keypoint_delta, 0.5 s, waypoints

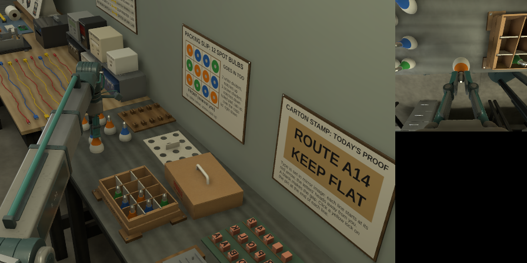R -341 871 1418, -1 100 0, 53 1 -85, 13. Base. Camera 1868, 1 52 85, 100 -2 0

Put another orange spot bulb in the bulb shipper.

R647510342506500489493500511 B500500500
